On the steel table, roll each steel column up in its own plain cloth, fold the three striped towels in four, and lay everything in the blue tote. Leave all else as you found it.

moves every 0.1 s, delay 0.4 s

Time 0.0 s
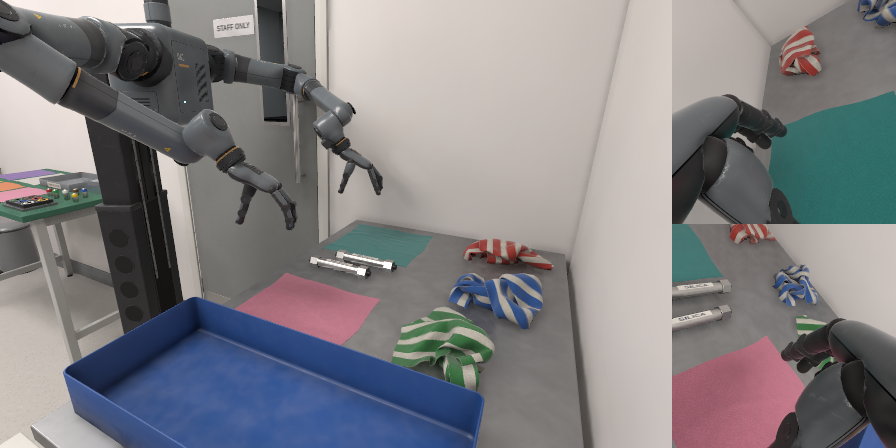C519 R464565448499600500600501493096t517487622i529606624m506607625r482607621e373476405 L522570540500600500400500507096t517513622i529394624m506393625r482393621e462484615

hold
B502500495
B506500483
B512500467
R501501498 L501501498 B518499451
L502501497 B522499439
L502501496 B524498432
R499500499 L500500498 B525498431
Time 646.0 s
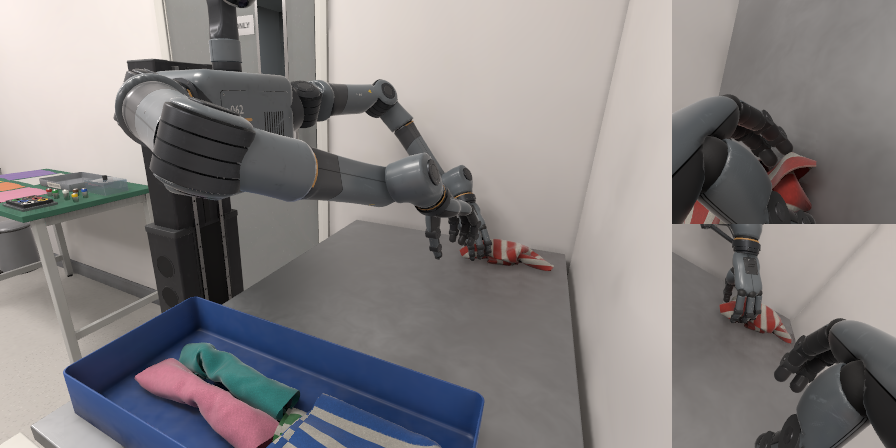C519 R562573430518597515575476562049t516514624i526579625m506580625r484580621e469512351 L604608509524597503500497600055t517490624i527417625m506417625r484417621e536501554

Lt500494500i500503500m500502500r501506500
L499500499t500498500i500502500r500502500
L499500499t500497500r500504500
L499500499t500489499i500506500m500504499r500504500
L499500498t501480497i499511499m500507499
Lt501476495i499514498m500509498r500504500
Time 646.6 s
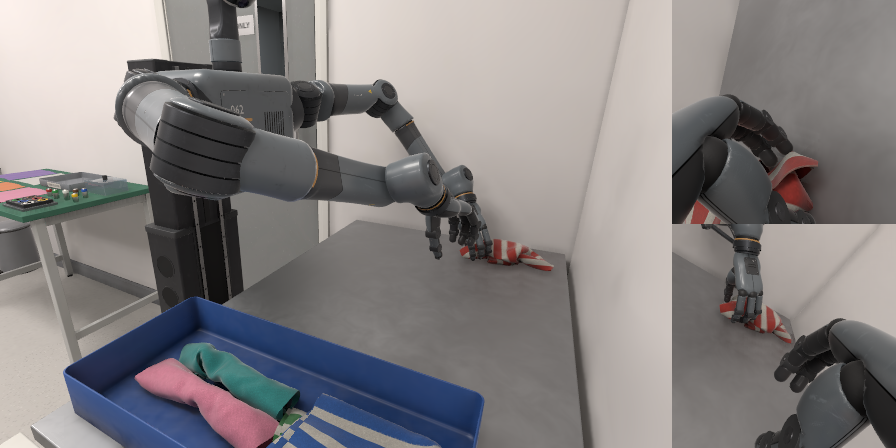C519 R562573430518597515575476562049t516514624i526579625m506580625r484580621e469512351 L605608509524597503500497600052t517487624i527419625m506419625r485421621e536501554

L500499499t501481495i499513498m500509499r501506500
L500499499t501487496i499511498m500509499r501508500
L499500499i499508498m500508499r501508500
L499500498t500496500i500505499m500506500r501507500
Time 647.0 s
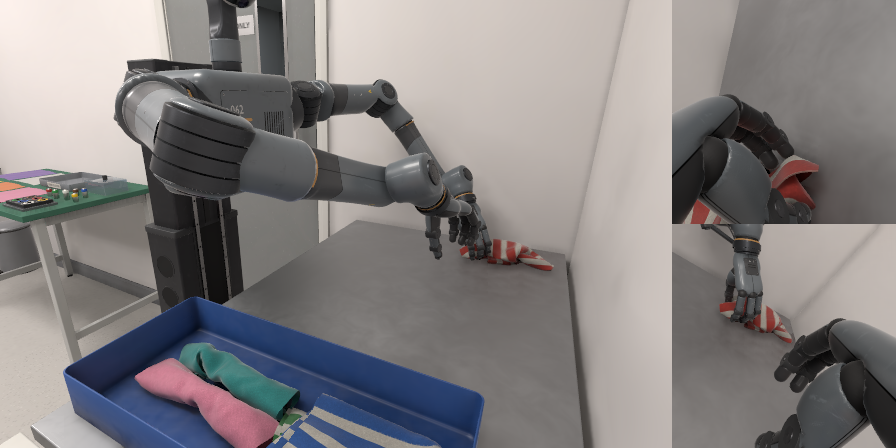C519 R562573430518597515575476562049t516514624i526579625m506580625r484580621e469512351 L604608508524597503500497600037t517477623i526424625m506422624r485424621e536501554

Lt500497500i500504500m500505500r500505500
L499500498r500504500
Lt500497500i500504500m500504500r500504500
L499500499t500498500r500504500
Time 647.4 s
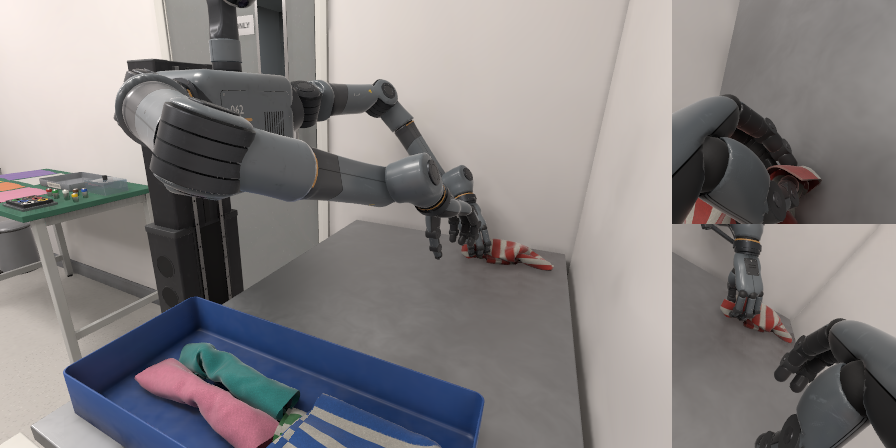C519 R562573430518597515575476562049t516514624i526579625m506580625r484580621e469512351 L604608508524597503500497600004t518458618i525439622m506434623r486433621e536500553

L499500499t500496499i500505499m500503500r500504500
Lt501494498i500506498m500503499r500504500
L500500499t501492498i499507498m500504499
L500500498t501490497i499509498m500504499
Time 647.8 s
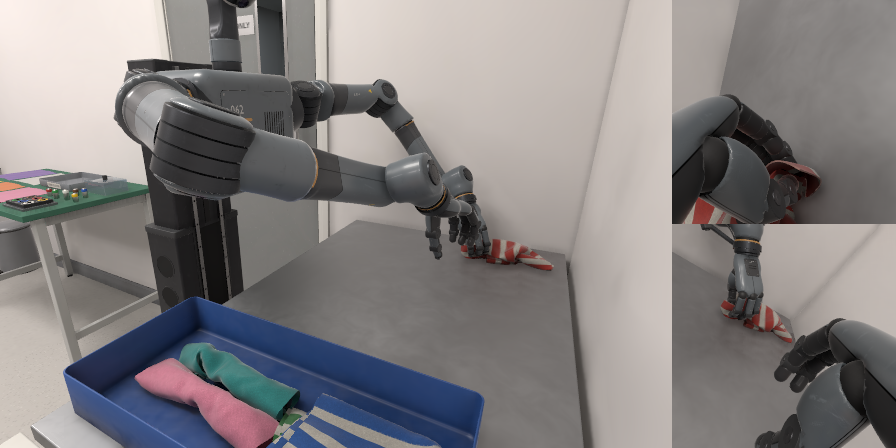C519 R562573430518597515575476562049t516514624i526579625m506580625r484580621e469512351 L604608507524597503500497600001t518457619i525441623m506439623r486438621e536500553

Lt501489496i499509497m500505499r500502500
L499500499t501488495i499511496
L499500499i499511496m500506498r500502500
L499500499
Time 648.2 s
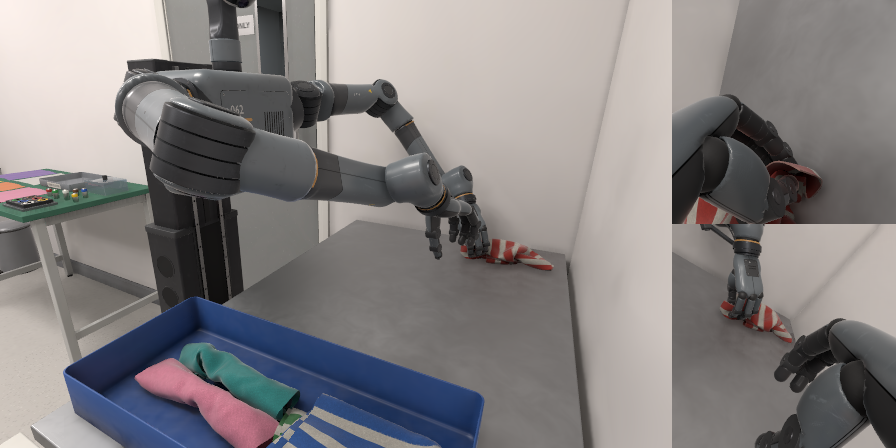C519 R562573430518597515575476562049t516514624i526579625m506580625r484580621e469512351 L604608507524597503500497600000t518457620i525441623m506441623r486442621e536500553

Lt501487495r500502499
L500499499i499512496
Lm500506498
Lr500501500
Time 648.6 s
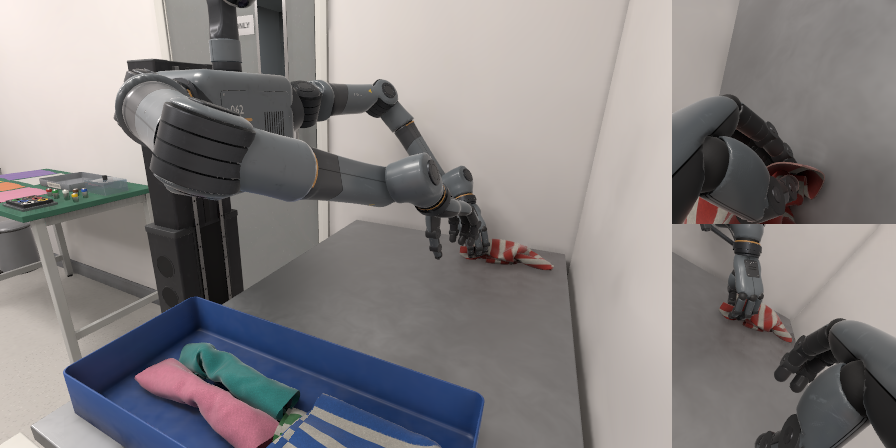C519 R562573430518597515575476562049t516514624i526579625m506580625r484580621e469512351 L604608506524597503500497600000t518457620i525441624m506442624r487444622e536500553

Lt501486494
Lr500501500
Lm500506497
hold
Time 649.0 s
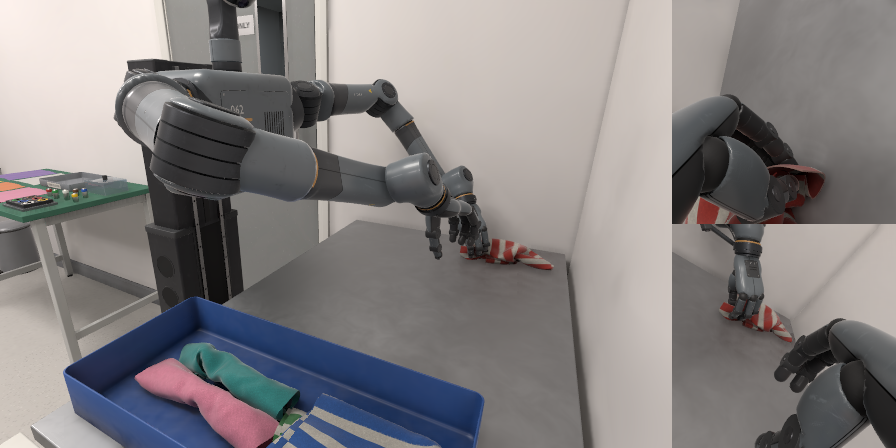C519 R562573430518597515575476562049t516514624i526579625m506580625r484580621e469512351 L604608506524597503500497600000t518457621i525441624m506442624r487446621e536500553

Li499513495r500501500
L499499500
R499499496500502499500 L498494500500500501500
R497497492500504499500 L497488500499500502500
R495496490500504500500 L496484498498500503500
R495496489500504500500 L496482497498501503500
R496496489500505500500 L497481497499501503500
R496496487501505501500e490497494 L498480496499500503500
R495495486503506502500e488495493 L497477495497500503500
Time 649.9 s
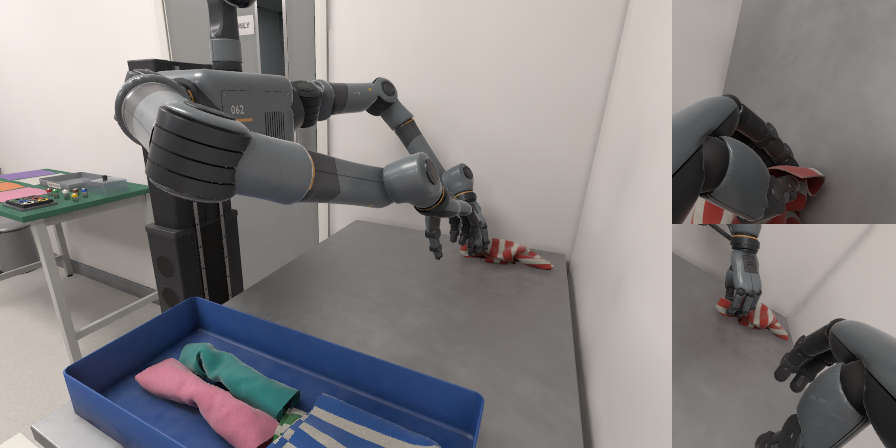C519 R562572428519597515576476560049t516514624i526579625m506580625r484580621e467514350 L603606506522597503500497600000t518457621i525441624m506442624r487447621e536499554

R494494484505508503500 L497474494496500503500
R493493482506509504500 L497472492496500503500
R493492481507509505500 L498470491497500503500
R493492480507509505500 L498467489496500503500
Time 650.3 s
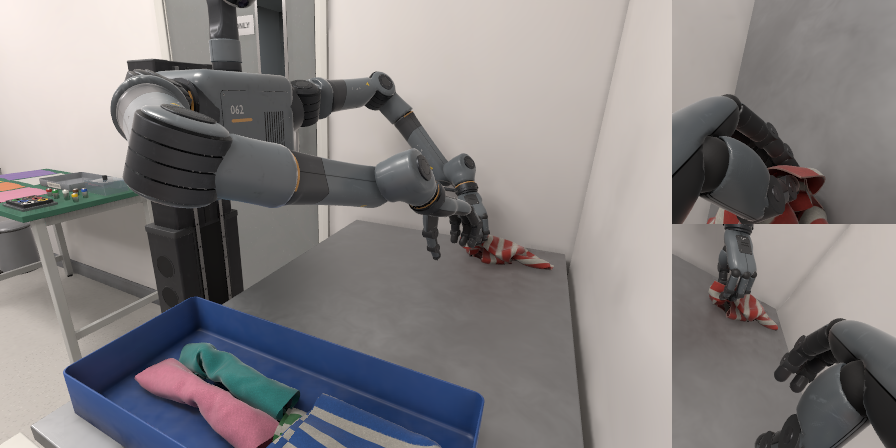C519 R560570422519597514581476553049t516514624i526579625m506580625r484580621e462513347 L601596504518598500500500600000t518457621i525441624m506442624r487447621e534493556

R493491479507509504500 L497466488496499502500
R492490478506509504500 L497465487496499502500
R492491478506508504500 L497464486496500503500
R493491480507508504500 L497464486496500503500
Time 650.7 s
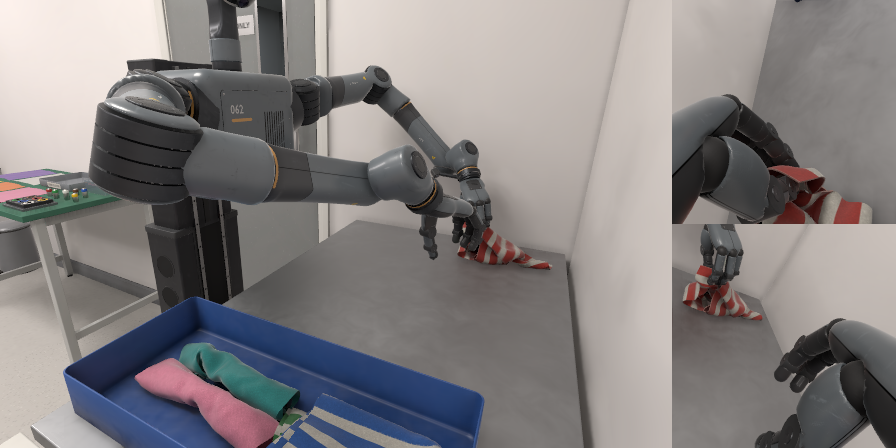C519 R557568416516597520588477541049t516514624i526579625m506580625r484580621e457512344 L600586501514599495500505600000t518457621i525441624m506442624r487447621e531490557

R494491481507509505500 L497465485496500503500
R494491482506509505500 L497466485496500502500
R495491485506509504500 L496466485496500502500
R496491486507508503500 L495467486496500502500
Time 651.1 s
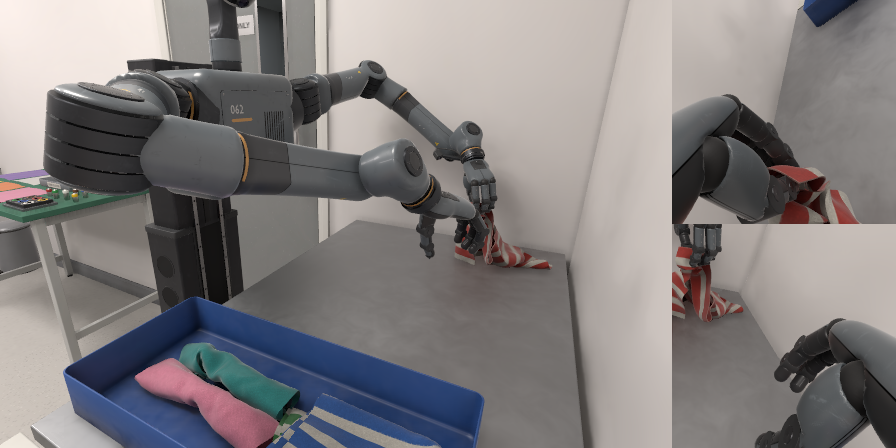C519 R554563406513595529594479525049t516514624i526579625m506580625r484580621e447508341 L599568494511599489499512599000t518457621i525441624m506442624r487447621e527485560

R497491487507507502500e489492498 L495467485496500502500
R497491487507507501500e489492498 L495467483497500502500e499495499
R497492488507508501500 L495467483497500502500
R498492488508508502500 L495467482497500501500
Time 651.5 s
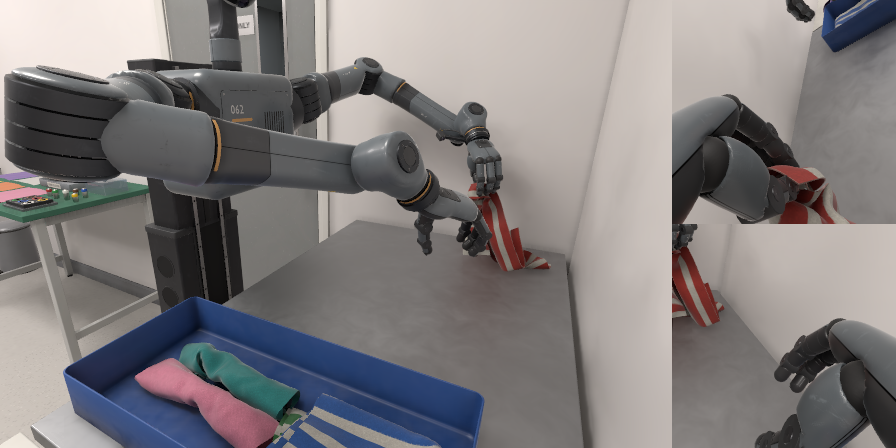C519 R552560400512593535598483512049t516514624i526579625m506580625r484580621e443506340 L598556488508598484498516599000t518457621i525441624m506442624r487447621e525484561

R498491488508507502500 L494467482496500501500
R497491488507507501500 L493467482496500501500
R498491490507507501500 L493468481496501501500
R498492491507507501500 L493469480497501501500
